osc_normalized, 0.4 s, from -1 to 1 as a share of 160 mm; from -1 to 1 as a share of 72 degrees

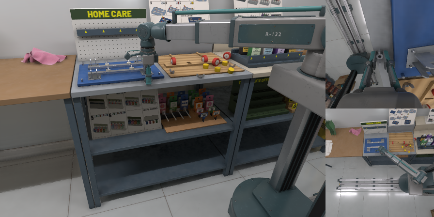R 559 -439 815, 0 0 -100, -10 -100 1, 17. Base. Camera 744 518 1202, -23 -84 -49, -97 25 1

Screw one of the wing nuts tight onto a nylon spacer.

[0.000, 0.000, 0.061, 0.000, 0.000, 0.007, 1.00, 0.000, 0.000, 0.000]
